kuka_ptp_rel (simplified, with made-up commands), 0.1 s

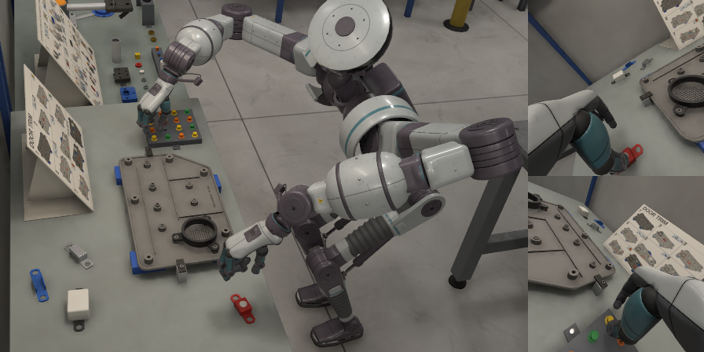R joints 113 65 -72 122 70 -65 31, 696 -220 63, 0 0 -100, 89 46 0, 14, tips 21 34 153, 23 81 154, 8 55 93. L joints 45 127 -23 128 84 -30 49, 585 483 119, 0 -1 -100, -100 -9 0, 36, tips 22 -19 153, 22 -95 155, 9 -55 92. Torso joints 282. Base. Camera 952 1518 1348, -27 -72 -64, -96 28 10

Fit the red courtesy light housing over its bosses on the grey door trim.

R: PTP_REL {A1 -0.03, A2 0.03, A3 -0.01, A4 0.00, A5 0.00, A6 0.05, A7 -0.02}
R: GRIP(14.1)
L: PTP_REL {A1 -0.24, A2 -1.55, A3 -0.74, A4 0.38, A5 -4.93, A6 -1.52, A7 5.21}
L: GRIP(35.9)
L: SET_thumb({thumb_x 0.0, thumb_y -1.2, thumb_z 0.0})
L: SET_index({index_x -0.1, index_y -1.0, index_z 0.0})
